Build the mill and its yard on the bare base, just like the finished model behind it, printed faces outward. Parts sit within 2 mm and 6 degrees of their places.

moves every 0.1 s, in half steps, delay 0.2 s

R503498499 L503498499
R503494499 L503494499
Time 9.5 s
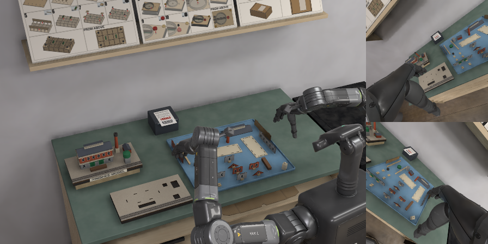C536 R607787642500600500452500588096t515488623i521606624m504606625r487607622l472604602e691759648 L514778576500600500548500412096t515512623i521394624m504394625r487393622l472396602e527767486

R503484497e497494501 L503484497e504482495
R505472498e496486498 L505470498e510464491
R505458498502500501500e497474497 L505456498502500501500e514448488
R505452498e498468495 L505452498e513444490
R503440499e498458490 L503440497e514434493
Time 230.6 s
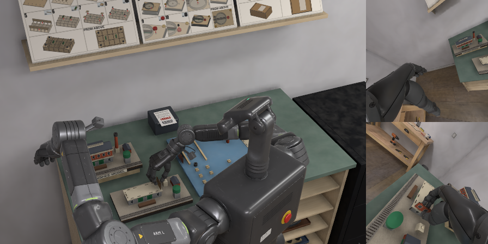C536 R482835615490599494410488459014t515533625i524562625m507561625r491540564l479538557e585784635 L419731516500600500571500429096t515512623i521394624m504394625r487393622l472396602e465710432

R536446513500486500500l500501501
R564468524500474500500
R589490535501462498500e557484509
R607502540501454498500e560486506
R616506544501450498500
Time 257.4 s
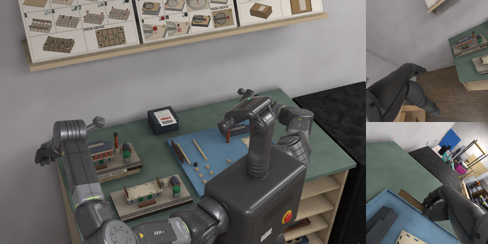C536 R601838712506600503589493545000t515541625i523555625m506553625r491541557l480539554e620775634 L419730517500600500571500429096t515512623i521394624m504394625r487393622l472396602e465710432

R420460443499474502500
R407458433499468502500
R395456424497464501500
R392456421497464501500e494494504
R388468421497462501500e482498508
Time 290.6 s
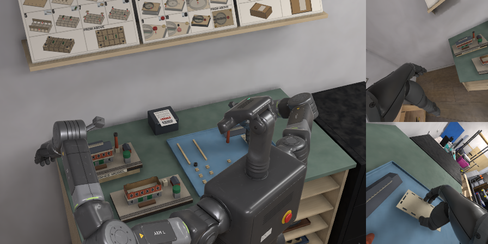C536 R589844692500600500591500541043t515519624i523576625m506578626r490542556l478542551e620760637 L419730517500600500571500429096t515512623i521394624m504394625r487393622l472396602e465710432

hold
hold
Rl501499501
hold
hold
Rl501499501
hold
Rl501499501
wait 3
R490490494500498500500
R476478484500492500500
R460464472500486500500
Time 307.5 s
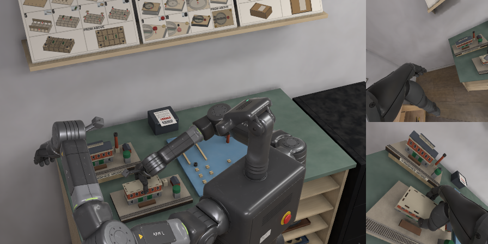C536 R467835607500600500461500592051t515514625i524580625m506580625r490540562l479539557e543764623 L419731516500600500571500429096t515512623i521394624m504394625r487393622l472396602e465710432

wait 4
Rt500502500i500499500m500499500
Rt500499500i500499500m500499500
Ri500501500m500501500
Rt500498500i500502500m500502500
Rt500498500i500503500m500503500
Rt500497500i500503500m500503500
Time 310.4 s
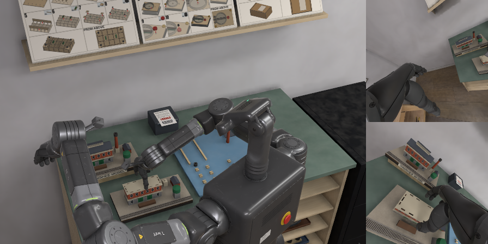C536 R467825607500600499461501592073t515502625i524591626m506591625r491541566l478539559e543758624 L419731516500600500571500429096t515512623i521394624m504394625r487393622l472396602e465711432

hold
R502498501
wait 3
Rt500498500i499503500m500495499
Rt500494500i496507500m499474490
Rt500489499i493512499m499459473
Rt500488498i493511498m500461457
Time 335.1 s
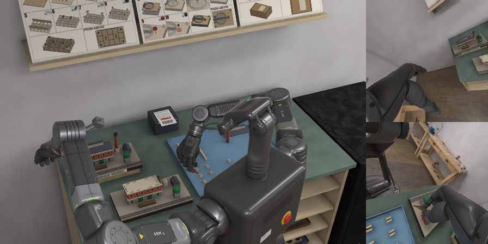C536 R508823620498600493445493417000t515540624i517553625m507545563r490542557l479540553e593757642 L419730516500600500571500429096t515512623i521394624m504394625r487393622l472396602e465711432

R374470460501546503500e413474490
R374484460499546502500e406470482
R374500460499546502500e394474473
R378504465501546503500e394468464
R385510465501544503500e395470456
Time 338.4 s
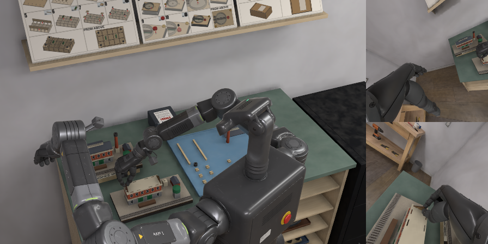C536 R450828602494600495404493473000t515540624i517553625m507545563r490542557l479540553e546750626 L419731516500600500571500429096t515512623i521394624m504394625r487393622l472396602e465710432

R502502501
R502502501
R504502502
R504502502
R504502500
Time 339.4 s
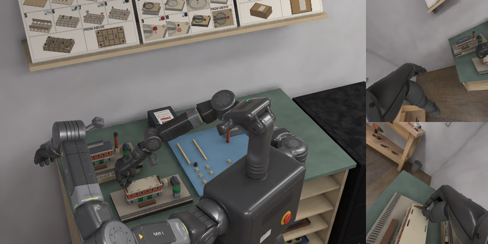C536 R450829602494600495404493473000t515540624i517553625m507545563r490542557l479540553e546751626 L419731516500600500571500429096t515512623i521394624m504394625r487393622l472396602e465710432

hold
hold
hold
R502498501497500501500
R504500502494500500500
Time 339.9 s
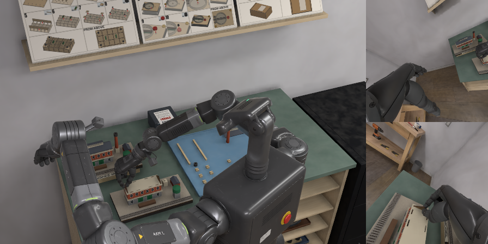C536 R450829602494600495404493473000t515540624i517553625m507545563r490542557l479540553e546752626 L419731516500600500571500429096t515512623i521394624m504394625r487393622l472396602e465710432

R503500503492502499500
R502502501
hold
R503502499
hold
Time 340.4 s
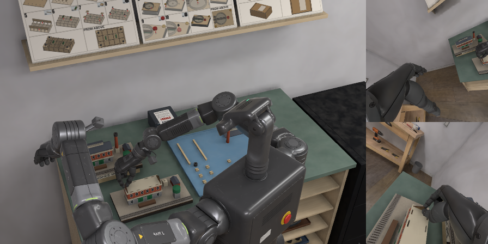C536 R450830602494599491404492474000t515540624i517553625m507545563r490542557l479540553e547754627 L419731516500600500571500429096t515512623i521394624m504394625r487393622l472396602e465710432

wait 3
Rt501505498i501495498l500499500
Rt499500500i500499500l500500501
Rt500499500i500501500l500501500
Rt500498500i500502500l500501500
Ri500502500
Rt500497500i499503500
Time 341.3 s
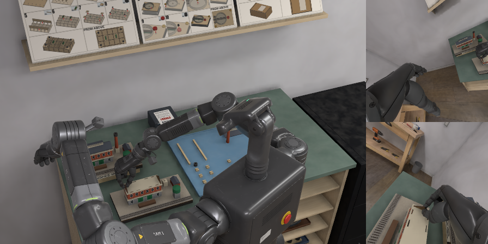C536 R450830602494599491404492474000t515539624i517555625m507545563r490542557l478540553e547754627 L419731516500600500571500429096t515512623i521394624m504394625r487393622l472396602e465710432

Rt500496500
hold
Ri500501500
Rt500497501
R502494501
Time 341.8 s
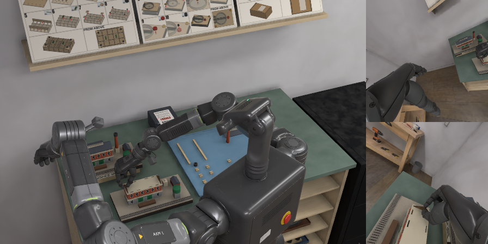C536 R450830602494599491404492474000t515536623i516558625m507545563r490542556l478540553e547754627 L419731516500600500571500429096t515512623i521394624m504394625r487393622l472396602e465710432

R502486501
R502464501m500500501r500500501
R504436500i500501500m500501504r500498503l500500502
R504432500i499502500m500499504r500499506
R504460500m499499507r500499504l501499505
Rr500500503l501499504
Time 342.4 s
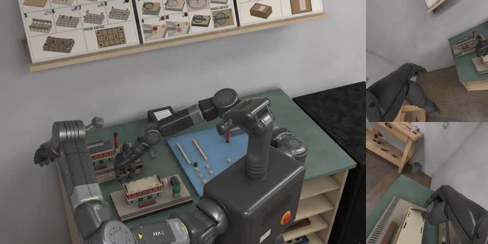C536 R450820603494599492404492474003t515534624i516559625m507545566r490540559l478540554e548748628 L419731516500600500571500429096t515512623i521394624m504394625r487393622l472396602e465710432

Ri500501500m499501504r500500502l501499504
Rm500500502r500500502l500500502
Rm500499503r500500502
Rt500495501i500507502m500499506
Rt500481503i500520503m499504524r500500502
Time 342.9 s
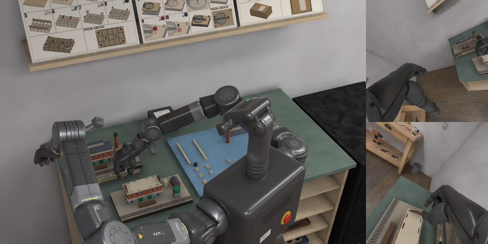C536 R450819602495599491404492474003t515534624i516560625m506544572r490540564l479539559e548748628 L419731517500600500571500429096t515512623i521394624m504394625r487393622l472396602e465710432

Rt500466501i503532501m498527544
Rt501461498i507536498m499552546
Rt501470496i506526496m499553529
Ri505515497m502539509
Rm502519500
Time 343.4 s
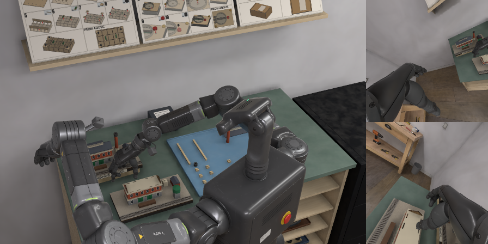C536 R450819602494599491404492474085t515494625i521601626m504587625r490540566l479539559e548748628 L419731516500600500571500429096t515512623i521394624m504394625r487393622l472396602e465710432

hold
hold
hold
R513498510500502500500t500510501i500494501m500494500e507488503
R525500523500508500500t500516501i500489501m500488500
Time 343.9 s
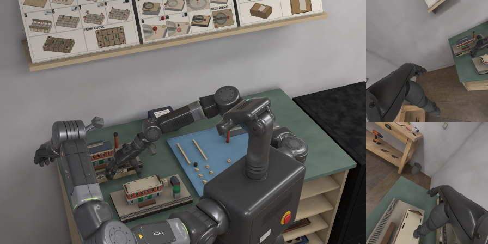C536 R450819602494599491404492474096t515488623i523606624m506606625r490540566l479539559e548748628 L419731516500600500571500429096t515512623i521394624m504394625r487393622l472396602e465710432

R542502539500514500500t499516501i500488501m500487500
R558504552501518498500t499513500i501489500m500488500
R577506571503524499500t500513500i501489500m500488500
R588508584503530499500t500514500i500489500m500488500e574468531
R597508590501532498500t500514500i500489500m500488500e589488535
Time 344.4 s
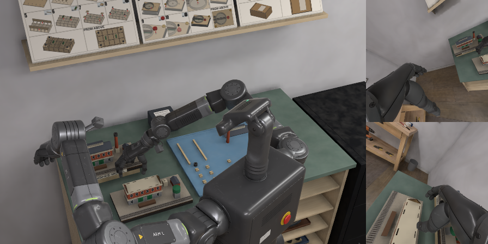C536 R461820613494600493401493486066t515508624i524589626m506589625r490540566l479539559e558741633 L419731516500600500571500429096t515512623i521394624m504394625r487393622l472396602e465711432

R598510593501532498500t500511500i500488500m500488500e602512536
R601510596502534496500t500508500i500488500m500488500e604520530
R600510593502534496500t501500500i500498500m500499500e603528523
R598508593501534498500t501513497i499493498m500494498r500500499l500500499
R600510593501534498500t500501500i500496500m500497500r500500501l501500500
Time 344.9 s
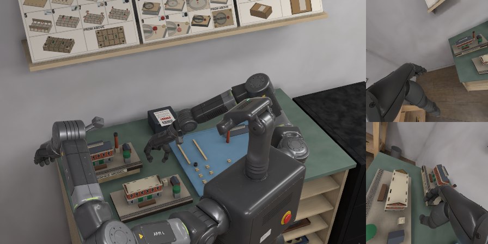C536 R486823637494600496401495515034t515523624i524572626m506572625r490540566l479539559e583743641 L419731517500600500571500429096t515512623i521394624m504394625r487393622l472396602e465711432

R598510593501534498500t500508498i500493499m500494499r500500499
R599510595502534496500t501517495i499489498m500490498r500500497l500501498e580506496
R597510595502532496500t500499500i500499500m500500501r499500500l500500501e572508493
R599510595502534496500t500506499i500496499m500496499r500500499l500500499e576522490
R598510593501534498500t499487504i501506502m500505502r500500502l500500501e570522488
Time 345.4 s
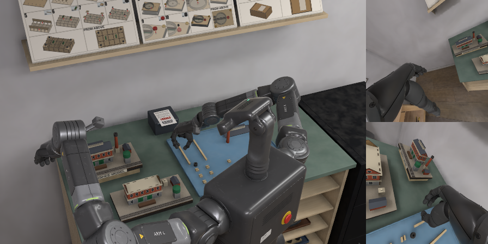C536 R510826661495600498410496544010t516538621i523562624m506564623r490540564l479540558e606746641 L419731516500600500571500429096t515512623i521394624m504394625r487393622l472396602e465711432

R599510595501534498500l500500501e557514487
R598510597501532498500e544506488
R597512595500532496500e537508489
R597508595502534496500e530508491
R599508595502536496500e523506492
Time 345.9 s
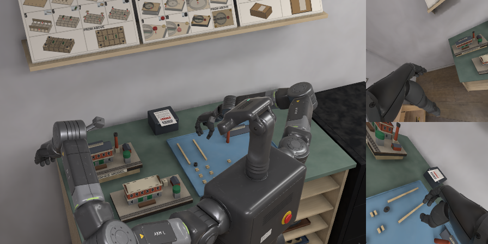C536 R535829686497600500426498568027t515526625i524568626m506568625r490540566l479539560e620750638 L419730517500600500571500429096t515512623i521394624m504394625r487393622l472396602e465711432

R597510595501534498500e513504495
R595510594499532497500
R589510587499532497500
R582512579501528498500
R565516564501522498500
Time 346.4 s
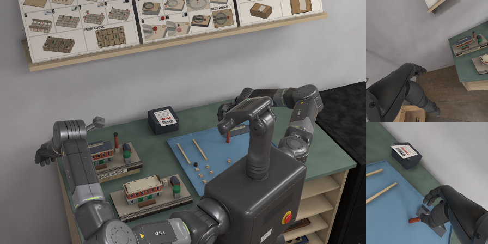C536 R560832710499600499450500586028t515526625i524568626m506568625r490540566l479539560e623752637 L419730517500600500571500429096t515512623i521394624m504394625r487393622l472396602e465711432

R552520552501518498500
R529524529501512498500
R512526514
R501516503
hold
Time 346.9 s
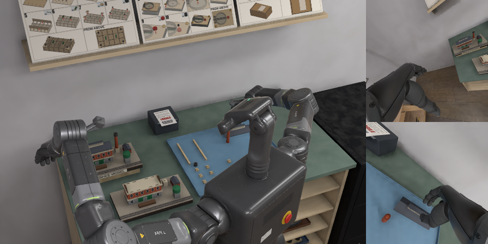C536 R571838721500600499462500592028t515526625i524568626m506568625r490540566l479539560e619757638 L419730517500600500571500429096t515512623i521394624m504394625r487393622l472396602e465711432

R501498498
R501498498
hold
hold
hold
R496498498
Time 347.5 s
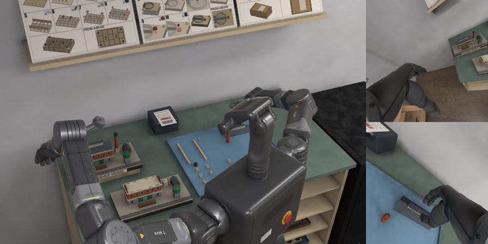C536 R571838721500600500462500592028t515526625i524568626m506568625r490540566l479539560e618757638 L419730517500600500571500429096t515512623i521394624m504394625r487393622l472396602e465711432

hold
R497498497
hold
hold
hold
hold
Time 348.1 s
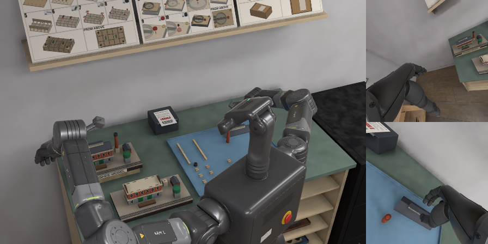C536 R571838720500600500462500592028t515526625i524568626m506568625r490540566l479539560e618757638 L419730517500600500571500429096t515512623i521394624m504394625r487393622l472396602e465711432

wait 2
R502512496500502500500
R504526495500504500500
R502534494
R501530498e486510503
R500522500e486506503
R500514500
R500506500
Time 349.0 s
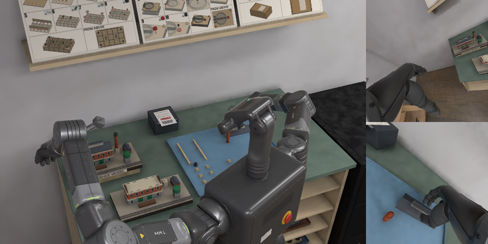C536 R571845720500600500463500593028t515526625i524568626m506568625r490540566l479539560e616759639 L419730517500600500571500429096t515512623i521394624m504394625r487393622l472396602e465711432

R501502498
hold
hold
hold
Rt500507500i500494500m500495500
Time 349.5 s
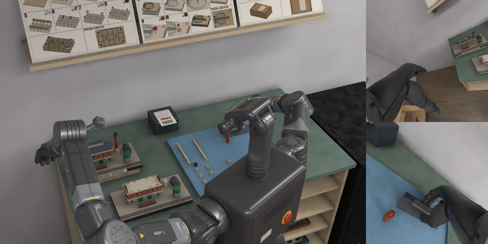C536 R571847720500600500463500593028t515526625i524568626m506568625r490540566l479539560e615760639 L419730517500600500571500429096t515512623i521394624m504394625r487393622l472396602e465711432

hold
Ri500494500m500495500
Rt500506500i500494500m500495500
Rt500505500i500494500m500495500
Rt500505500i500493500m500495500
Rt500502500i500498500m500495500
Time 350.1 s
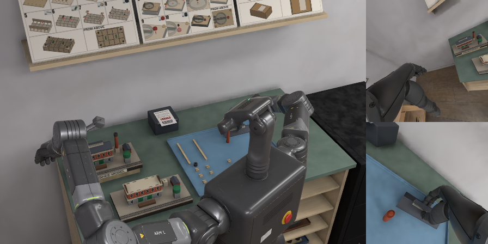C536 R571847720500600500463500593011t515534625i524560626m506561626r490540566l479539560e615760639 L419730517500600500571500429096t515512623i521394624m504394625r487393622l472396602e465711432

Rt500503499i499497499m500499500
Rt501511496i498494497m500496498r500500499l500500499
Rt502519493i498490496m500493496r500500497l501500497
Rt503524491i498488496m499490495
Ri498488496r500500497
